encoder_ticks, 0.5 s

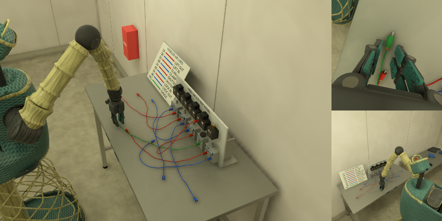R joints 137 -1 20 120 -34 -22 -49, 605 -57 38, 0 0 -100, 99 12 0, 29. Torso joints 646. Base. Camera 4 -1569 1368, 42 67 -61, 85 -53 0
3611,2033,2271,3415,1657,1799,1489,29,646,0,0,2048

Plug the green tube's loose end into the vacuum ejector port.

3592,2019,2260,3411,1657,1821,1502,29,646,0,0,2048
